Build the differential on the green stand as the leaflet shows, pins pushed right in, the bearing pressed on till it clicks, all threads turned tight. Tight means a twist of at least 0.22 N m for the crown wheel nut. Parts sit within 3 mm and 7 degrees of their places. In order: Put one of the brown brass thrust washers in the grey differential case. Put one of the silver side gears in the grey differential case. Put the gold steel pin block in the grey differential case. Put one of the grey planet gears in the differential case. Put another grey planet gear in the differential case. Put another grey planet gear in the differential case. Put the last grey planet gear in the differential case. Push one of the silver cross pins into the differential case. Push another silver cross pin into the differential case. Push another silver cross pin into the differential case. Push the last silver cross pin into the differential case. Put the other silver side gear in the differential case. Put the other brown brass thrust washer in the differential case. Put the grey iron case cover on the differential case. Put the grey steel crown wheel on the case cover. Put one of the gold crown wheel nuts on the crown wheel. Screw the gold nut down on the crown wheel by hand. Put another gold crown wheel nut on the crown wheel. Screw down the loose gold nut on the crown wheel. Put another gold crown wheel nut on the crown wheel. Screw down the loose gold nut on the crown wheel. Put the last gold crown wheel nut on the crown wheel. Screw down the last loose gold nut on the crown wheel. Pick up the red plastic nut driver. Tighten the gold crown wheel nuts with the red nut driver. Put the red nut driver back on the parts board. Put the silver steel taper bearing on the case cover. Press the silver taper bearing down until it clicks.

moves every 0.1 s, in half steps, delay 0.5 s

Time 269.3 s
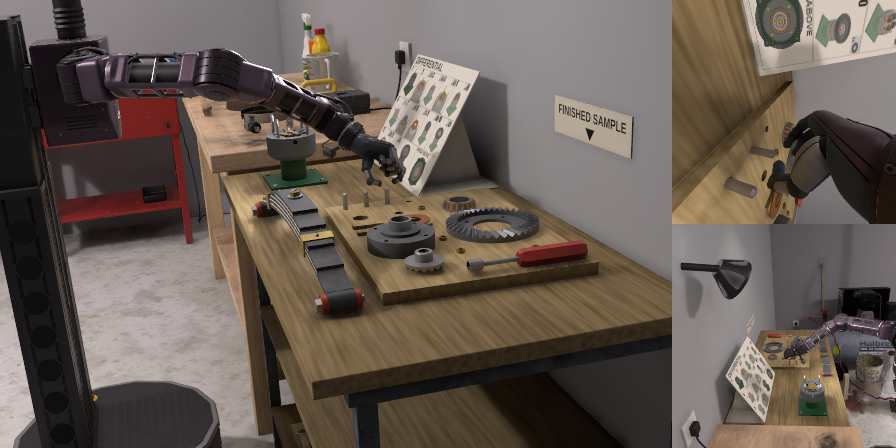C518 R519613658516574435597500524011t515523591i515556592m505537563r492534555l482533550e440548646

hold
hold
hold
Rt500505500i500495500
hold
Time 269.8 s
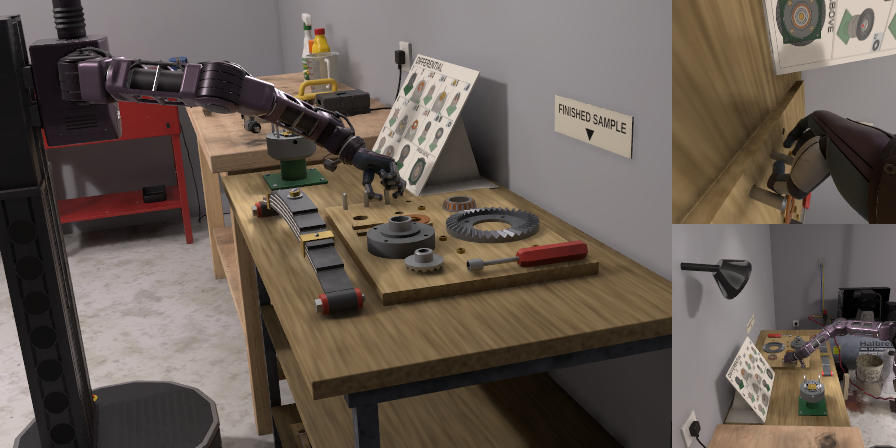C518 R519621659516574435597500524011t515523591i515556592m505537563r492534555l482533550e440555648

hold
Ri501495500
Ri501495500
Rt500498500i501495500
Rt500496500i501495500
Ri500495500
